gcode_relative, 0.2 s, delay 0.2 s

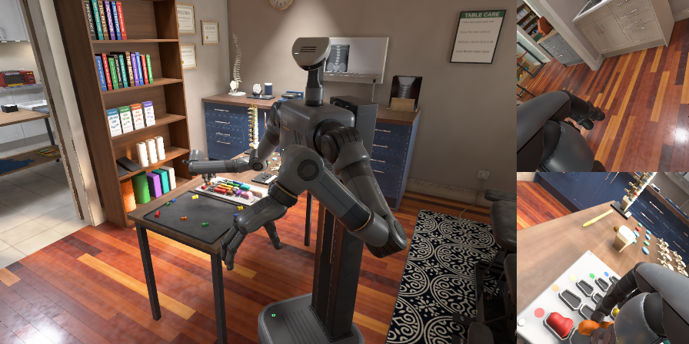R 348 -658 65, -3 -3 -100, -71 -71 4, 0, tips 16 36 123, 24 57 125, 6 44 63, -13 42 57. L 422 455 399, 0 0 -100, -100 0 0, 96, tips 17 13 122, 29 -106 123, 6 -107 125, -18 -107 121. Base. Camera 586 1006 833, -28 -87 -39, -95 31 -1

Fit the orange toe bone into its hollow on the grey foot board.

T1 G91 G1 X-8.2 Y-7.7 Z-10.5 A-0.4 B-0.3 C-7.0 S0.0
